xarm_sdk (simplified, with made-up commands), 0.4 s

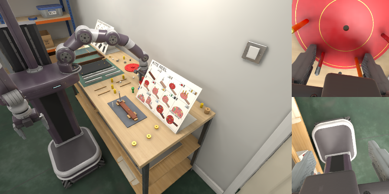R 334 -104 105, 0 0 -100, 0 -100 0, 94. L 190 679 20, 0 0 -100, 100 1 0, 82. Base. Camera 1078 43 755, -62 46 -64, 59 81 0
right.set_servo_cartesian([334.0, -103.7, 104.7, 179.9, 0.1, 0.0])
right.set_gripper_position(850)
left.set_servo_cartesian([189.6, 678.7, 20.3, 179.8, -0.2, 90.4])
left.set_gripper_position(738)
base.move(0.0, 0.0, 0.0)

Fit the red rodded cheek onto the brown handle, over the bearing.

right.set_servo_cartesian([334.1, -103.8, 104.6, 179.9, 0.1, 0.0])
left.set_servo_cartesian([189.2, 678.0, 20.1, 179.8, -0.3, 90.4])
left.set_gripper_position(376)
base.move(-0.1, 0.1, 0.0)
